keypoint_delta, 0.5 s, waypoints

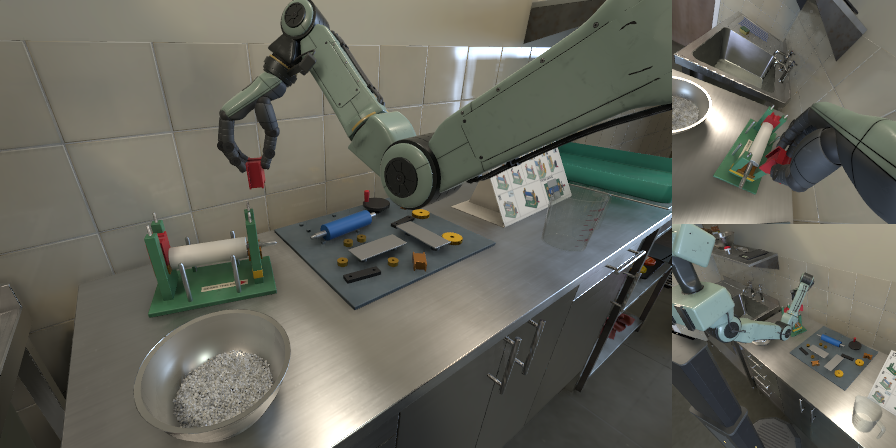R -167 175 634, 1 100 0, -98 1 -19, 23, tips 20 35 148, 28 77 150, 5 76 149, -16 75 146. Base. Camera 448, -1 45 89, 100 2 0

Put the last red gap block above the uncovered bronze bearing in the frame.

R484552477481500500513499501t499523493i500486496m500494498r501495498 B500500500
